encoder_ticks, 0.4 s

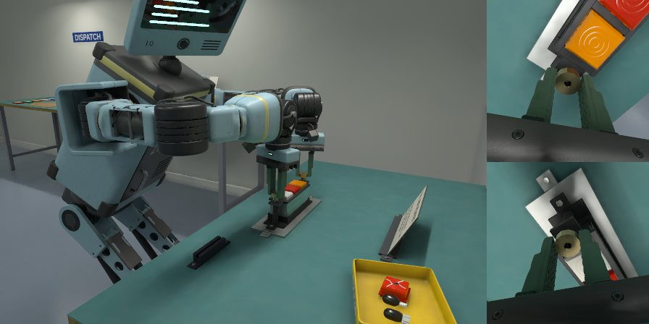R joints 126 33 -93 104 93 -89 -165, 497 -128 104, 0 -2 -100, -83 55 -1, 25. L joints 117 18 -81 87 85 -97 166, 544 58 106, 0 0 -100, -99 -15 -1, 25. Torso joints 338. Base. Camera 668 -997 442, -28 92 -28, 96 29 0
3479,2419,992,3234,3103,1031,172,25,3383,2256,1123,3033,3015,944,3938,25,338,0,0,2048

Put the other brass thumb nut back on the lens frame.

3480,2418,987,3232,3104,1035,236,19,3381,2256,1119,3033,3014,948,3872,19,337,0,0,2048
